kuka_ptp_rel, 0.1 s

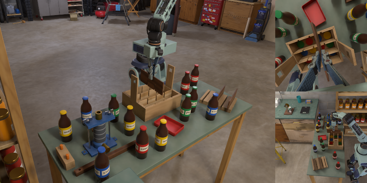R joints 24 36 -40 96 27 58 -62, 345 -402 236, 0 1 -100, -19 -98 -1, 5. Torso joints 432. Base. Camera 1082 -1294 779, -60 63 -49, 71 70 5

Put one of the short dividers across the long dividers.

PTP_REL {A1 1.38, A2 0.32, A3 0.66, A4 1.60, A5 0.24, A6 -2.21, A7 -2.96}
GRIP(0.0)
